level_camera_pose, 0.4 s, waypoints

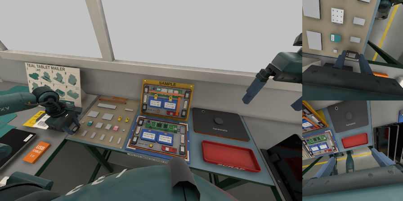R 324 207 214, 0 100 0, 98 0 -21, 110. L -378 475 303, 1 100 0, -25 0 -97, 39. Base. Head 12 43. Camera 1266, 0 69 73, 100 0 0
R581552303500600500598500479110 L405619326501600500475500403039 B500500500 E500500

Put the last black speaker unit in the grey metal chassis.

L428614326500600499435500424035
